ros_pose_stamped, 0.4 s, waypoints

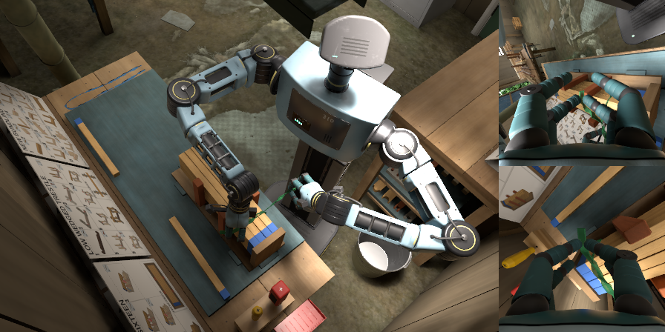R 474 -13 230, 22 7 -97, -75 -62 -22, 1, tips 18 -7 130, 19 11 129, -19 44 131, -19 -20 131. L 256 58 282, -28 -65 -71, 36 61 -71, 26, tips 19 21 131, 19 -21 131, -19 -8 128, -19 9 128. Base. Camera 829 253 1414, -42 -27 -87, -62 78 5
right_pose: {position: {x: 0.4738, y: -0.0127, z: 0.2304}, orientation: {x: -0.896, y: 0.428, z: -0.086, w: 0.079}}
right_gripper: {position: 0.0014}
right_thumb: {thumb_x: 0.0184, thumb_y: -0.0070, thumb_z: 0.1302}
right_index: {index_x: 0.0186, index_y: 0.0106, index_z: 0.1288}
right_middle: {middle_x: -0.0186, middle_y: 0.0441, middle_z: 0.1314}
right_ring: {ring_x: -0.0186, ring_y: -0.0196, ring_z: 0.1306}
left_pose: {position: {x: 0.2561, y: 0.0581, z: 0.2822}, orientation: {x: -0.229, y: -0.895, z: 0.378, w: 0.061}}
left_gripper: {position: 0.0259}
left_thumb: {thumb_x: 0.0186, thumb_y: 0.0210, thumb_z: 0.1315}
left_index: {index_x: 0.0186, index_y: -0.0210, index_z: 0.1313}
left_middle: {middle_x: -0.0186, middle_y: -0.0085, middle_z: 0.1277}
left_ring: {ring_x: -0.0186, ring_y: 0.0091, ring_z: 0.1279}
base: {forward: 0.0000, left: 0.0000, turn_left: 0.000}

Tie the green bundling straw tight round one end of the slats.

right_pose: {position: {x: 0.5017, y: -0.0190, z: 0.2158}, orientation: {x: -0.906, y: 0.382, z: -0.107, w: 0.145}}
right_gripper: {position: 0.0000}
right_thumb: {thumb_x: 0.0184, thumb_y: -0.0039, thumb_z: 0.1289}
right_index: {index_x: 0.0186, index_y: 0.0058, index_z: 0.1268}
right_middle: {middle_x: -0.0186, middle_y: 0.0444, middle_z: 0.1314}
right_ring: {ring_x: -0.0186, ring_y: -0.0193, ring_z: 0.1304}
left_pose: {position: {x: 0.2559, y: 0.0544, z: 0.2967}, orientation: {x: -0.229, y: -0.894, z: 0.379, w: 0.062}}
left_gripper: {position: 0.0257}
left_thumb: {thumb_x: 0.0186, thumb_y: 0.0211, thumb_z: 0.1315}
left_index: {index_x: 0.0186, index_y: -0.0213, index_z: 0.1313}
left_middle: {middle_x: -0.0186, middle_y: 0.0041, middle_z: 0.1210}
left_ring: {ring_x: -0.0186, ring_y: -0.0039, ring_z: 0.1210}
